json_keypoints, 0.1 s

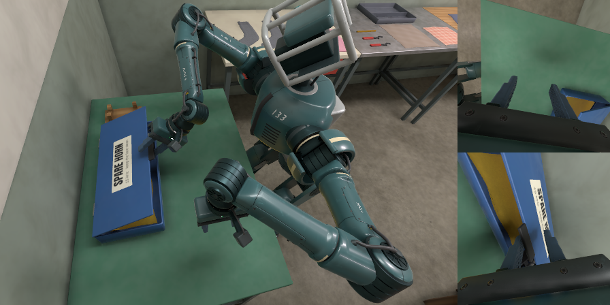R 510 -16 952, 72 -8 -69, 69 -8 72, 37. L 378 292 1001, 0 1 -100, 100 -10 -1, 60. Base. Camera 476 481 1573, -27 -54 -80, -94 33 9
{"right": {"points": [423.5, -7.1, 1034.9, 489.9, -14.2, 931.2, 529.3, -18.5, 972.5]}, "left": {"points": [378.7, 290.5, 1120.5, 417.8, 287.9, 1000.3, 338.4, 295.8, 1000.8]}, "base": [0.0, 0.0, 0.000]}

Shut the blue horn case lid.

{"right": {"points": [410.1, -5.3, 997.7, 476.7, -12.3, 894.2, 516.0, -16.7, 935.4]}, "left": {"points": [378.8, 290.5, 1120.0, 417.9, 288.0, 999.7, 338.5, 295.8, 1000.2]}, "base": [0.0, 0.1, 0.000]}
